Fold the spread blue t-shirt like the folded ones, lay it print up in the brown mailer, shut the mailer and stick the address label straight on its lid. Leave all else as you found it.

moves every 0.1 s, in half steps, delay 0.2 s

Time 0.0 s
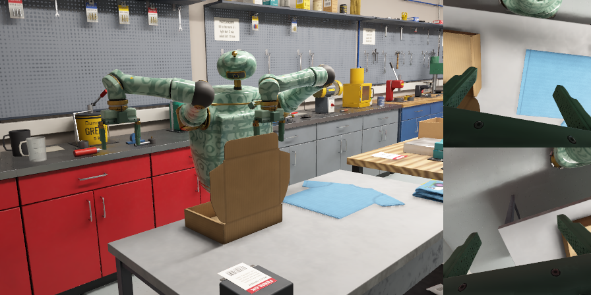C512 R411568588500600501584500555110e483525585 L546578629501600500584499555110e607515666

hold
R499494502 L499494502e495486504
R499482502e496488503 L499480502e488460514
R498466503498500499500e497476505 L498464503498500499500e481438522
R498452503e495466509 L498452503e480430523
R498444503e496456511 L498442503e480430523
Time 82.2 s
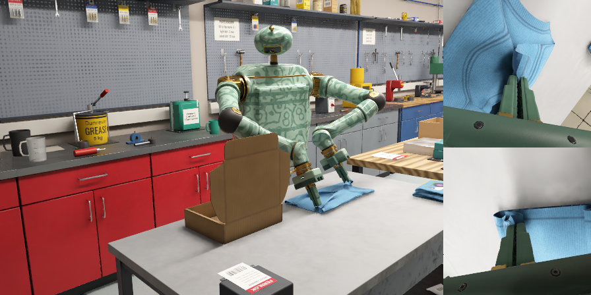C512 R586633599532587462444549567002e507551605 L628628651547585475574447458003e664546680

R499506502497500498500 L496522503497492496500
L499512502
R499502502498500499500
hold
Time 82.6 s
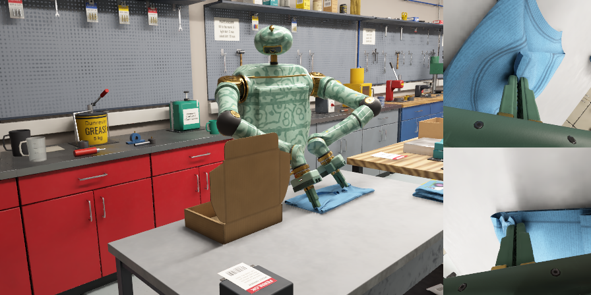C512 R585634600533586460445552566002e506553605 L628633652551583476574444463003e661551679

hold
hold
R495498504
R491496509
R489498512
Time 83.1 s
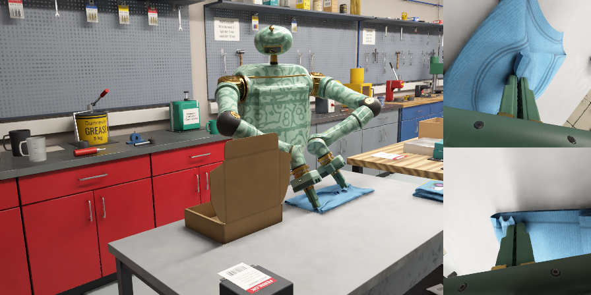C512 R585635600534585460445552565002e505553605 L628633652551583476574444463003e661551679

R489500517
R489502517
R489502512502500501510 L499500502502500501510
R491502509510500508508 L498500503504500509507
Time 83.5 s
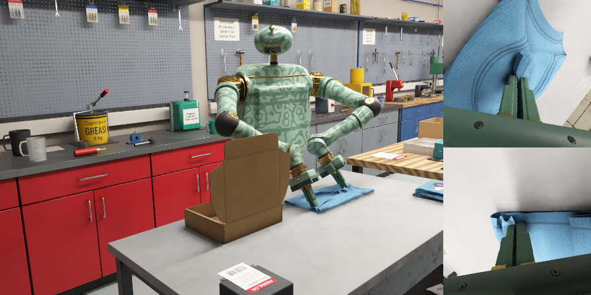C512 R583634603534585460445552565002e503554606 L628633652551583476574444463003e661551679

R491502509516500516509 L496500503508500518517
R494500506521500521500 L494500503512500527500
R491504511524500523504 L491500504513500530509
R492504510527500522500e530474491 L486500504513500530500
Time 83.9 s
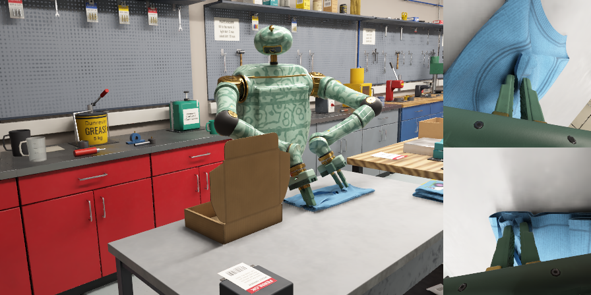C512 R581634604527590467442543569020e506550604 L627633652543588480579452461021e665550682

R491502511527500522500e532474492 L484502507515500531500
R491500511524500523500 L483502509514500533500
R490500513524500523500 L482502508514500533500
R490500515522500519500 L479500509515500531500
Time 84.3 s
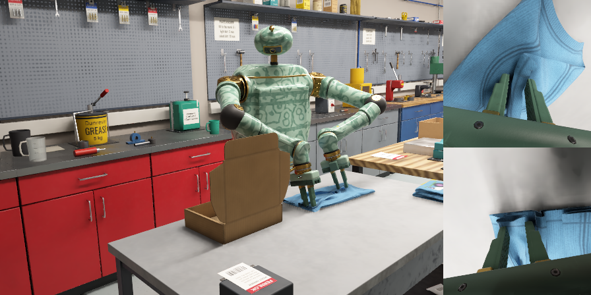C512 R579635607512598485437519575024e512545603 L624633654522597490587476457024e672549688

R489498512517500514500 L479498509514500528500
R490496510510500508500 L479498509510500524500
R490492510 L481496510505500516500
R491484511 L480490512502500508500
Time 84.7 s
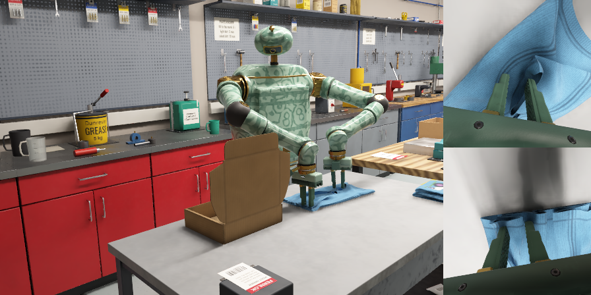C512 R578635609501600499436502577024e515544603 L620633655503600500590497456024e674550692

R493476508 L481484510
R494470506 L487474507498500495500
R495466504 L494468503496500491500
R498462503 L500464500498500492500
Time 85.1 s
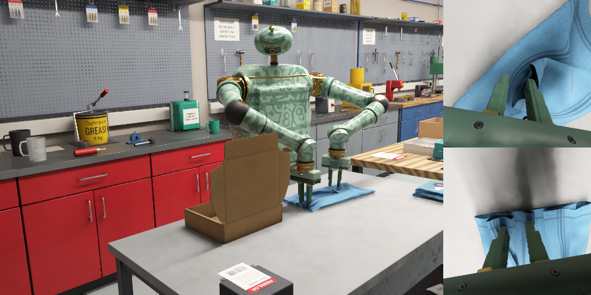C512 R576631611500600500436500577024e513541602 L616631658496600503590505456024e675548692

R499464502 L504466497
R500478500 L504478497
L502492501
hold
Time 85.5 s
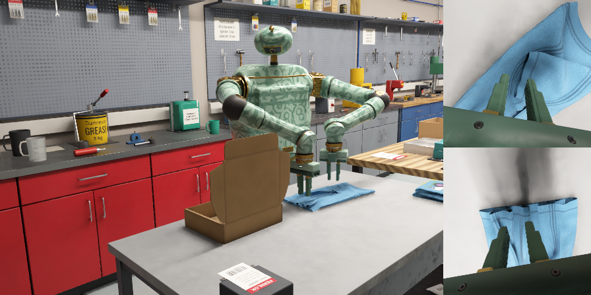C512 R575624612500600500436500577024e511537601 L616624657500600501590500456024e675544691

R499500502
hold
R503500504 L503500502 B500499500
R506500506 L506500506 B501496500
R510500510 L510500510 B501493500
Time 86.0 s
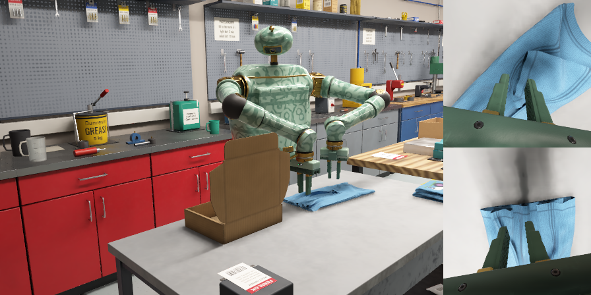C512 R575624612500600500436500577024e512537601 L617623657500600501590500456024e675544691

R514500512 L514498512 B501491500
R517498514 L517498514 B502489500
R520498518 L521500516 B502487500
R522500519 L523500517 B502486500
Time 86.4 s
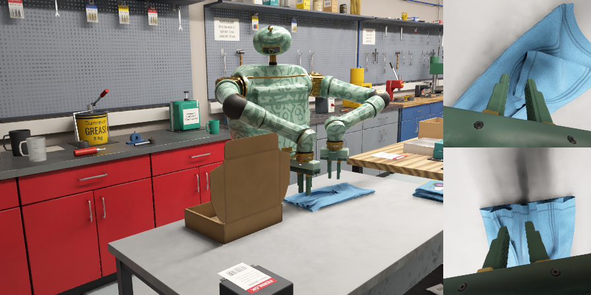C512 R576624612500600500436500577024e512537600 L617624658500600501590500456024e675543691

R522500519 L522500519 B503485500
R522498519 L522498519 B503485500
R523498517 L522500519 B502486500
R519498515 L521500516 B502487500
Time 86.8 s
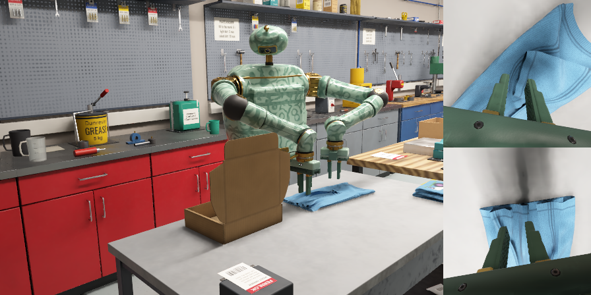C512 R576624612500600500436500577024e512538597 L617623657500600501590500456024e674543693

R516498516 L516500516 B502489500
R512500511 L512500511 B501492500
R510500508 L508500507 B500494500
L504498505
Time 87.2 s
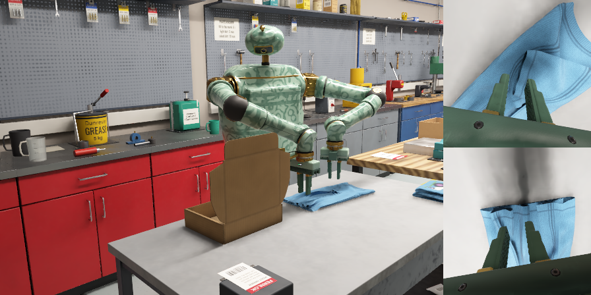C512 R575624611500600500436500577024e512538594 L616623657500600501590500456024e672542695

L501498503
hold
hold
hold
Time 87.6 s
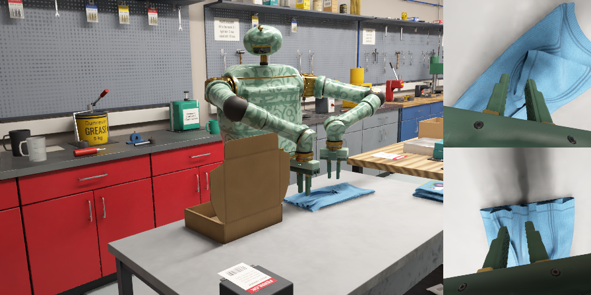C512 R575624612500600500436500577024e512538594 L616623657500600501590500456024e672542695

R495498504500506500500 L497496496500506500500
R493496508500512500500 L499494490500514500500
R490496513500518500500 L499492486500522500500
R489496517500524500500 L496492482500528500500
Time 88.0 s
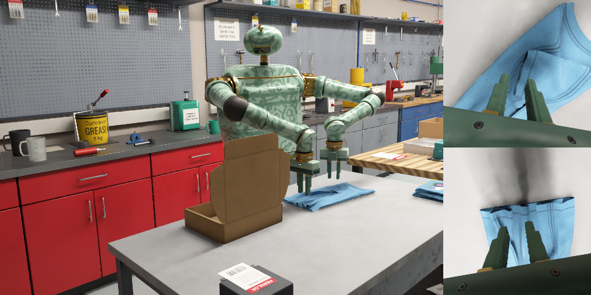C512 R575624612500600500438500579024e512538594 L616623657500600501588500453024e671542694

R487496520500528500500 L493490476500534500500
R487496520502528501503 L492490473500536500503
R486496517502530501500 L493490471498536499500
R486496517500530500500 L490492472497536501500
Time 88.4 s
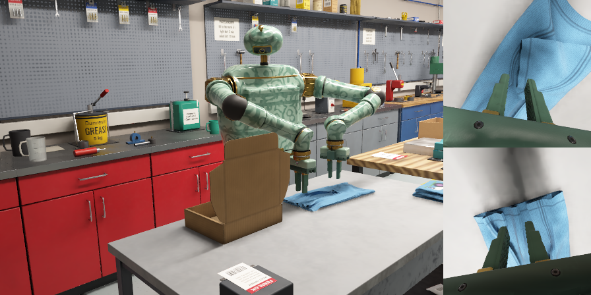C512 R573623615500600500451500587024e511537593 L615622653500600501578501438024e670541692

R486496517500530500500 L489492471499536502500
R486496517500530500500 L489494471500536500500
R487498516500530500500 L488494468500536500500
R487498516502530501500 L488496468500536500500
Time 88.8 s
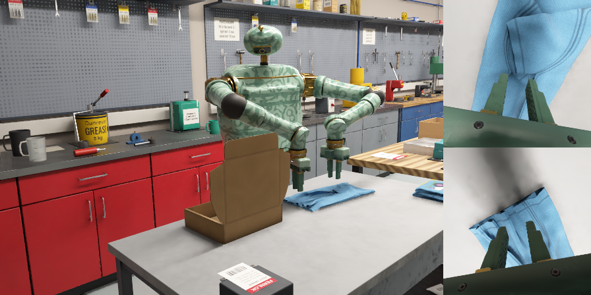C512 R570622619500600500471500596027e510536593 L614620647500600500559500419027e668541688

R490500515502528501500 L488498468500536500500
R490500515501528498503 L485500469500536500503
R490500515502528497500 L484500466500536500500
R488502514502526497500 L483500465502534501500
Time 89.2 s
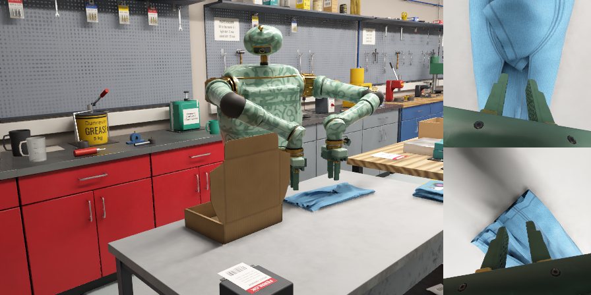C512 R568622622500600500493500600027e510535593 L611620640500600501535501406027e664541682

R488504514502526497500 L482500463503534499500
R489502512502526497500 L480500462501536498500
R490502510502528497500 L478500461500536500500
R491504511502528497500 L477502462502536501500
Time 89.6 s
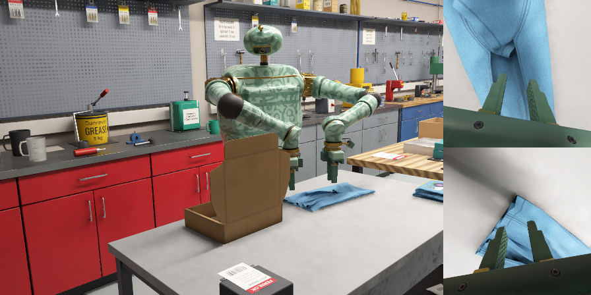C512 R565623625504600501516498599030e507536592 L607620631501600503505503400030e657542674

R491504511503526495500 L476502464502536501500
R492504510501526494503 L476502464503536499503
R493504508500526496500 L476502464501536498500
R494506506502526497500 L474502465500536500500
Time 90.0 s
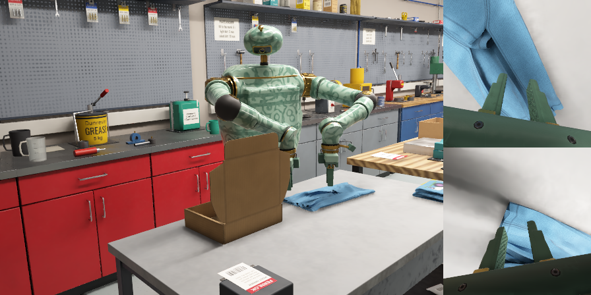C512 R564623627507600501533496594030e504537592 L603620624501600504482504402030e652544670

R495506504504528497500 L471504466503536499500
R495508504505530496500 L468508464504534497500
R495510504505530496500 L465514460504534497500
R496512503504530497500 L463518459504536497500
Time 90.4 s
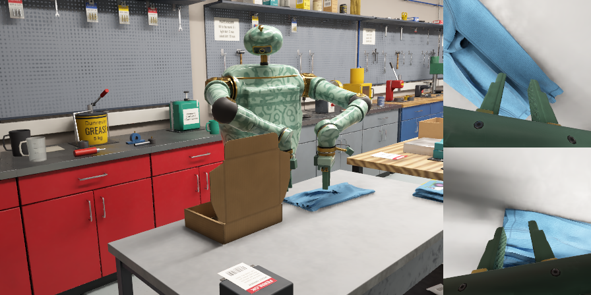C512 R562625628510599501554494584033e501540592 L596621615503600506453507412033e640547662

R496514503504530497500 L462522461504536497500
R496516503505528496500 L461524463504534497500
R497516501505528496500 L464526466504532497500
R499516502504526497500 L466526470503530499500
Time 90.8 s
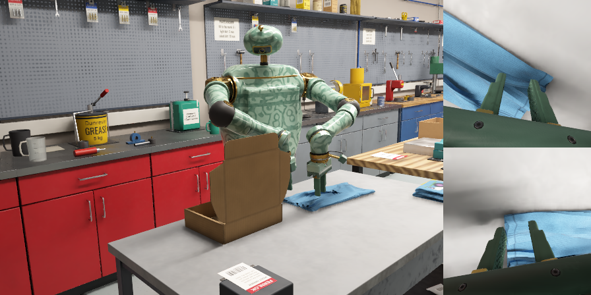C512 R562628629513599502571490570033e498544593 L588626607507599509432511428033e624551656

R499512502501520498500 L472522476501524498500
R499508502501514498500 L479516484499518497500
R500504500501508498500 L489508491498510499500
hold
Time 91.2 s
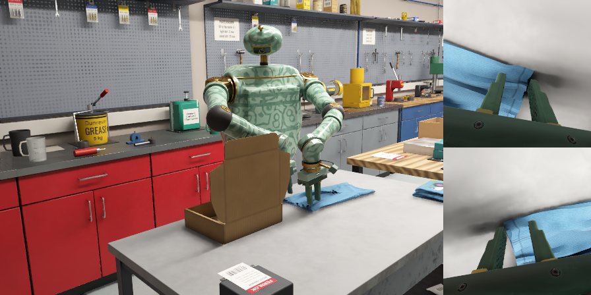C512 R561631629515599501581487556033e497547594 L582631601510599510419514443033e610554655

hold
hold
R501504498 L501506503
R501510494 L500510504
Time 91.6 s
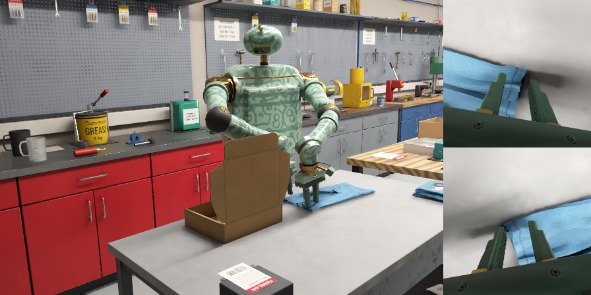C512 R561631629516599501583486554033e496548594 L581631600511599509417514446033e610555655

R500512491 L502512505
R500512491 L502512505
hold
R501502498
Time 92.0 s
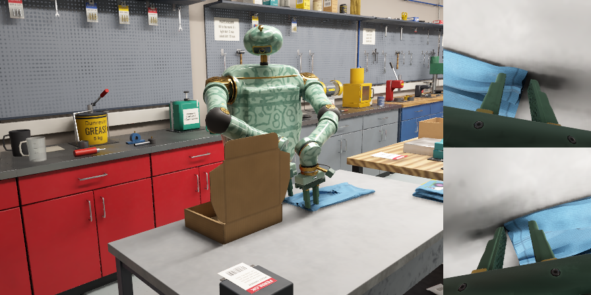C512 R561634627516599501583486554033e496549594 L581634601511599509417514445033e610556655

hold
hold
hold
R500500500 L501502503
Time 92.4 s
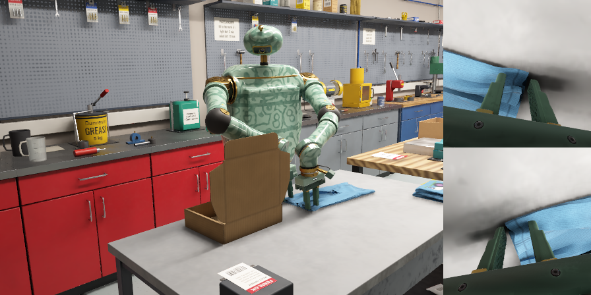C512 R562634627516599501583486554033e496549594 L581634601511599509417514445033e610556655

R500504500 L501504503
R502506501 L502506501
R501504503 L500506500
R501504503 L499506502
R499504502 L499506502
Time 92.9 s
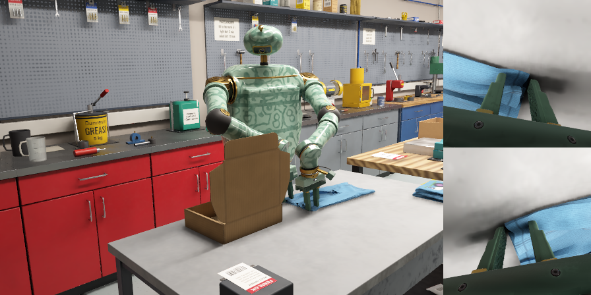C512 R562635627516599501583486554033e496550595 L581636601511599509417514446033e609557655

R500506500 L502506501
R500506500 L502506501
R502506501 L499506502
L499506502
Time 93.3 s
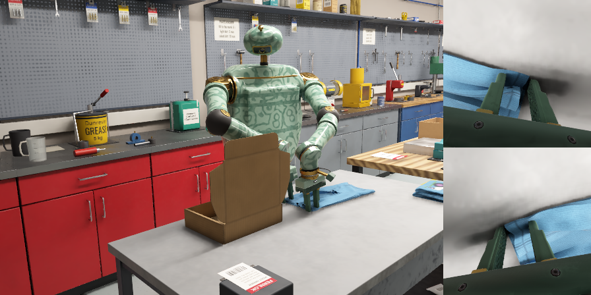C512 R562636627516599501583486554033e497550595 L581637601511599509417514445033e609558656

hold
R500504500
hold
hold
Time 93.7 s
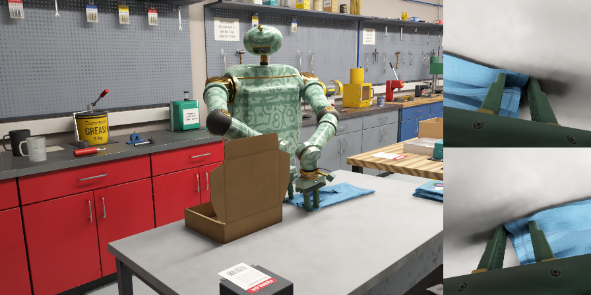C512 R562636627515599501583487554033e497550595 L581637601511599509417513445032e609558656

hold
R502506501
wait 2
R502504501501500498497 L501504503503500499497
R503504502
R505504503501500498493 L503504504500500500496
L504504505500500500500
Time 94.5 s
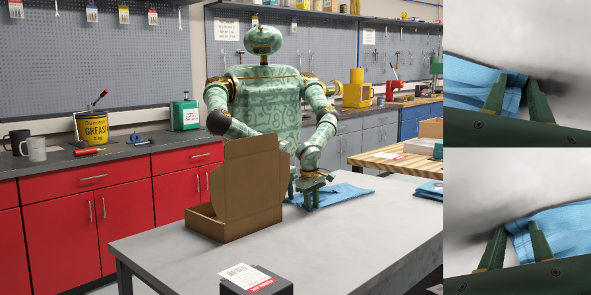C512 R562636627515599501583487554031e497550595 L581637602511599509417514445029e609558656

R507502504501500498495 L507504504502500501496
R509502505 L509504505
R507502504501500498495 L507504504501500498495
R505502503 L509504505
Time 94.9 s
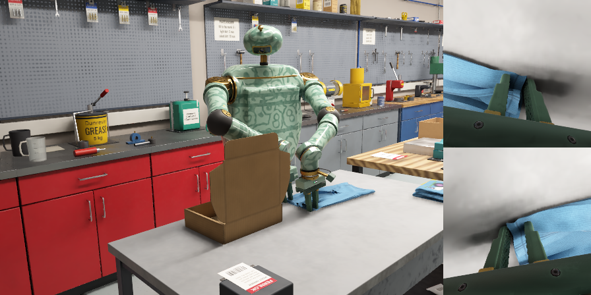C512 R562636627515599501583487554022e498550595 L582637602510599509417513446022e610558656

R505502503499500497495 L506502506501500498495
R507502504 L508504507
R507502504500500500496 L506504506500500500497
hold
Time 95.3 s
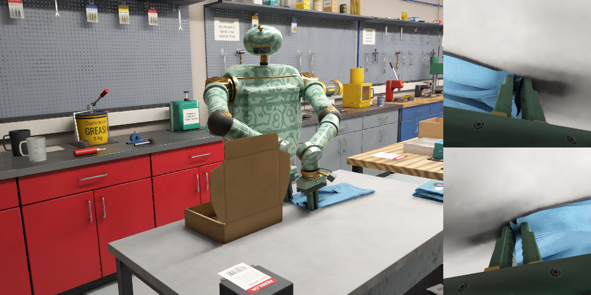C512 R563636628516599501583486555013e498551595 L583637602511599509417514446013e611558656

R505502503500500500497 L507502504502500501497
R504502505 L507504504
L506504506
R503502504
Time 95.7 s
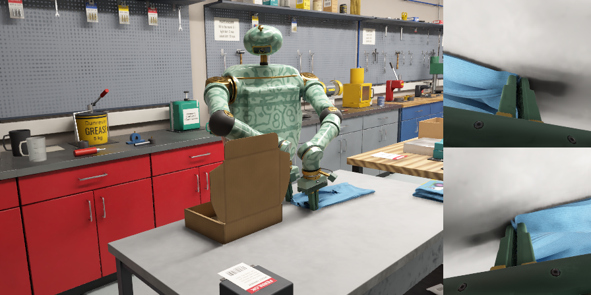C512 R565636628516599501583486555003e500551595 L584637603510599509417514446005e612558656

R503504502 L504504505
hold
hold
hold
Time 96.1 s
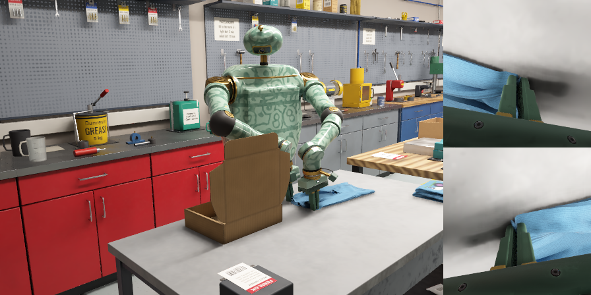C512 R565637629516599501583486555003e500551595 L584637603510599509417514446005e613558657

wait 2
R501494503499500502500 L503494502
R501484503 L503484502499500502500
R503472502498500503500 L503468502496500503500
R505462503497500505500 L506458506495498504500
R510454508496500507500 L510452508497498505500
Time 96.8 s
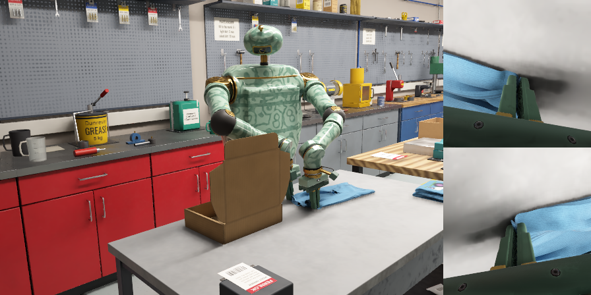C512 R565633629515599500583488555003e501549595 L585634604509599508417512446005e617557657

R512452511496500507500 L513452510496500507500
R517454514494500506500 L517452511496500507500
R519456515494500506500 L519454515496500507500
R523456517496500507500 L523458517496500507500
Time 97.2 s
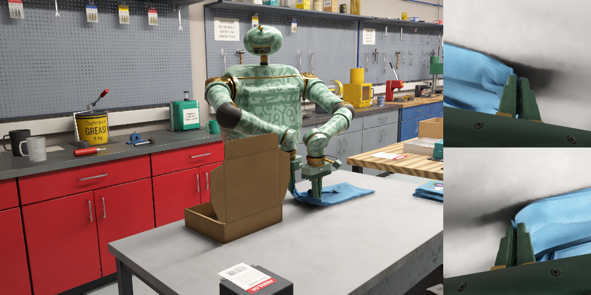C512 R567625630511599498583492555003e506544594 L587626605505600505417507445005e625553657

R524458518496500507500 L524460518497500505500
R528462520495500509500 L526462519497500505500
R528466520495500509500 L528464520496500507500
R530468521496500507500 L530468521496500507500
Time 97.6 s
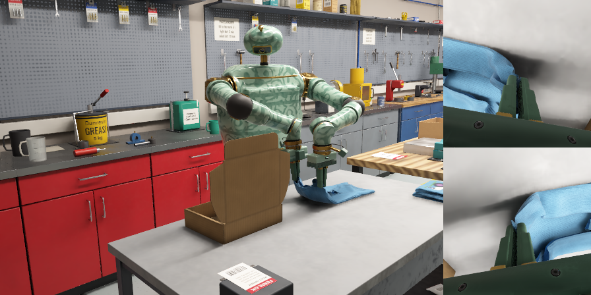C512 R573615634505600494584499555003e518535595 L593616609500600502417501445005e639548662

R528472520497500505500 L528472520497500505500
R524480515498500503500 L524478515498500503500
R517486511498500503500 L517486511498500503500
R508492507 L508494507
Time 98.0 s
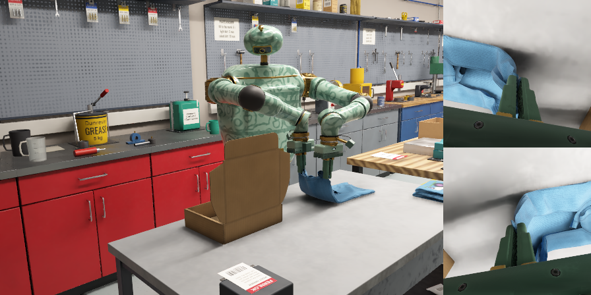C512 R579609638501600492583504555003e528529598 L599610613496600499417496445005e648545667

R503496504 L503498504
hold
hold
hold
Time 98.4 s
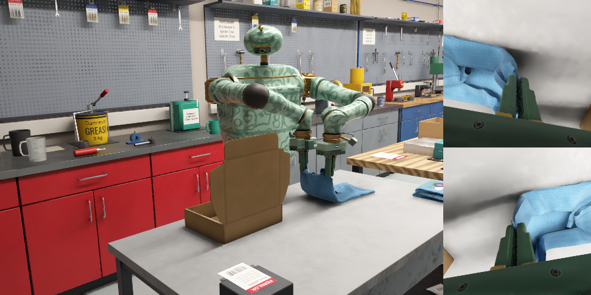C512 R581608639500600491583505555003e530528599 L600609614495600499417495445005e650545668

B500503500
B499511500
B497521500
B496532500
B495540500
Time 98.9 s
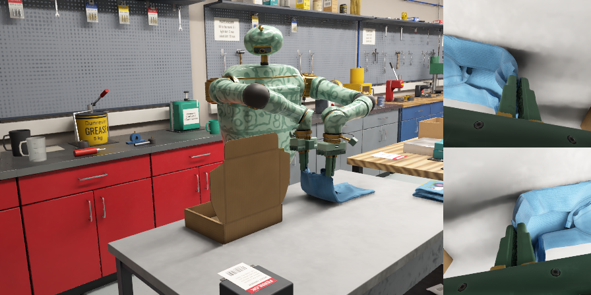C512 R582608640500600491583504555003e532528600 L601609614495600499417496445005e652545669

B494545500
B494548500
B495547500
B495543500
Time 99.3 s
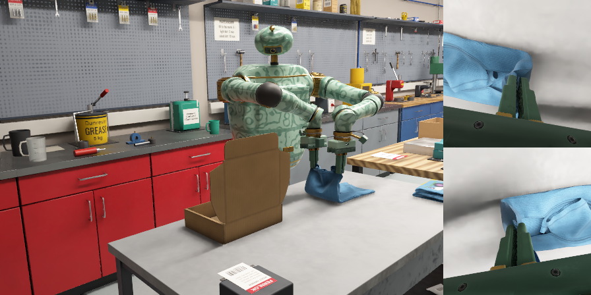C512 R597608651500600491583505555003e549529612 L617609626495600499417495444005e669545682

B495536500
B497526500
B498514500
hold
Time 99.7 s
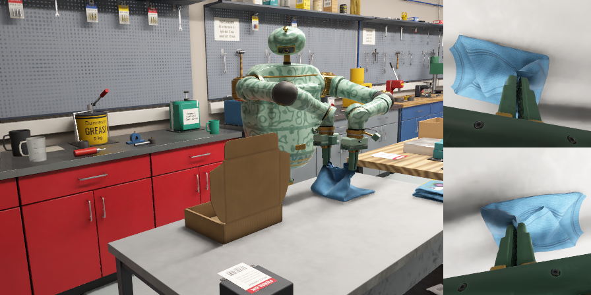C512 R612608661500600491583505555003e562528621 L631609636495600499417495444005e681545691

hold
hold
hold
hold
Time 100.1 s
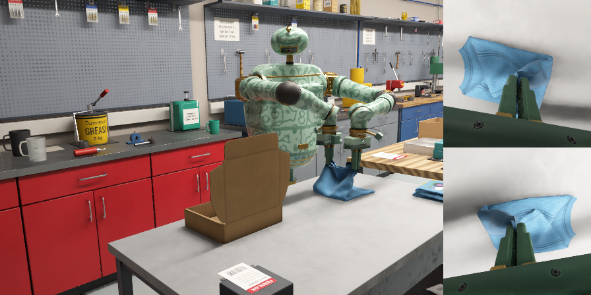C512 R613608662500600491583505555003e562528622 L632609637495600499417495445005e682545691

hold
hold
hold
hold
